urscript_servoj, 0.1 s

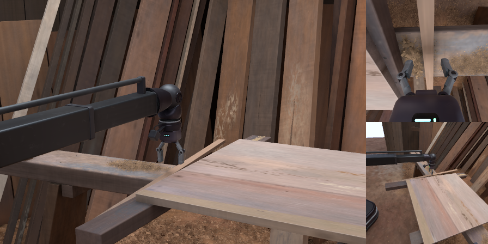R joints -38 267 245 0 -90 -8, 827 618 48, 0 0 -100, -72 69 0, 56. Torso joints 433. Camera 358 -960 541, 30 93 -22, 95 -31 -2
servoj([-0.6717, 0.267, 0.245, 0.0023, -1.5715, -0.1392])
rq_move(52)
set_torso([0.433])

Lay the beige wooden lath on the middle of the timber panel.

set_torso([0.421])
